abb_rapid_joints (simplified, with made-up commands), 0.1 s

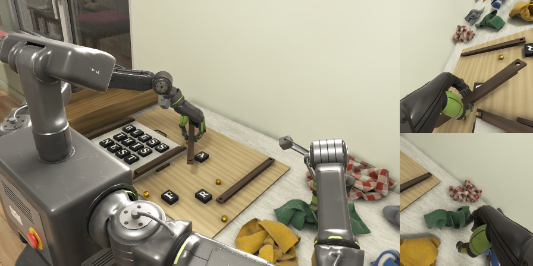R joints 94 78 -76 108 -103 75 -148, 481 -385 157, 0 0 -100, 100 -2 0, 29, tips 15 16 124, 15 77 126, 6 43 74, -10 40 66, -22 39 59. L joints 100 41 -101 90 99 -49 -2, 555 117 83, 0 0 -100, -64 76 0, 17, tips 15 -30 124, 23 -62 125, 6 -62 126, -10 -41 57, -22 -41 51. Torso joints 299. Base. Camera -211 -552 724, 66 54 -52, 66 -75 5
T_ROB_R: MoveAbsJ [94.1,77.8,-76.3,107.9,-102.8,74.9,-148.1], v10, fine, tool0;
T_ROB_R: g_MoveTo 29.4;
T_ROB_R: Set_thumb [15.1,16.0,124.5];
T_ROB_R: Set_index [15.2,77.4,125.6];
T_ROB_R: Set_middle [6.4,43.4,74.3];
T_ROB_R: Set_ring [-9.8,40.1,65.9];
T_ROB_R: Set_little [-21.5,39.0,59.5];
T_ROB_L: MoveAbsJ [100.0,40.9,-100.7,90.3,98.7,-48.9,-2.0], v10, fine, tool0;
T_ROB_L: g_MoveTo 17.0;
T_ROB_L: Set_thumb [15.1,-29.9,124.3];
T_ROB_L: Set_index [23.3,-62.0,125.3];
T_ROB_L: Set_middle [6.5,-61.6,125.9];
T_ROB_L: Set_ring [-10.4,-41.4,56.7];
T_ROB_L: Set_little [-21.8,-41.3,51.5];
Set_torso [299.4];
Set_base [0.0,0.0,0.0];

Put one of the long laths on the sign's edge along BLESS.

T_ROB_R: MoveAbsJ [94.0,77.8,-76.4,107.9,-102.9,74.8,-148.1], v10, fine, tool0;
T_ROB_R: g_MoveTo 29.8;
T_ROB_R: Set_thumb [15.2,16.0,124.4];
T_ROB_R: Set_index [15.3,76.8,125.4];
T_ROB_R: Set_middle [6.4,43.4,74.4];
T_ROB_R: Set_ring [-9.9,40.0,66.0];
T_ROB_R: Set_little [-21.3,39.0,59.5];
T_ROB_L: MoveAbsJ [103.3,45.5,-105.2,95.1,92.6,-47.2,10.2], v200, fine, tool0;
T_ROB_L: g_MoveTo 2.5;
T_ROB_L: Set_thumb [15.9,-41.8,121.0];
T_ROB_L: Set_index [22.5,-56.3,123.6];
T_ROB_L: Set_middle [5.6,-55.6,123.0];
T_ROB_L: Set_ring [-10.2,-42.3,55.9];
T_ROB_L: Set_little [-21.7,-42.1,50.6];
Set_torso [300.5];
Set_base [-0.1,-0.1,0.0];
